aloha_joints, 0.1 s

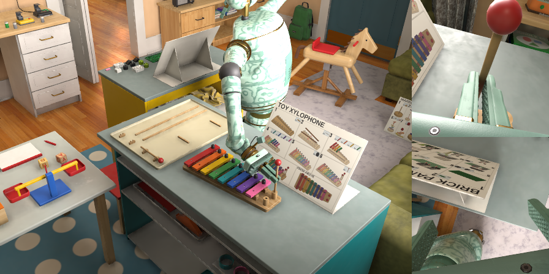R joints 67 127 -21 140 -86 90 -174, 327 -362 328, 41 -3 -91, -4 -100 1, 110. L joints 37 107 -127 67 -117 48 133, -187 852 109, -83 45 -33, 48 88 0, 7. Torso joints 231. Base. Camera -295 2140 1127, 24 -80 -55, -96 -28 0
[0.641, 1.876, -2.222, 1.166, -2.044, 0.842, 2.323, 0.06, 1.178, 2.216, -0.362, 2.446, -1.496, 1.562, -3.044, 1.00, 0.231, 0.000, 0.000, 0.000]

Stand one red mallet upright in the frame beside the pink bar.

[0.646, 1.860, -2.237, 1.158, -2.036, 0.837, 2.333, 0.00, 1.181, 2.218, -0.362, 2.445, -1.495, 1.563, -3.044, 1.00, 0.231, 0.000, 0.000, 0.000]
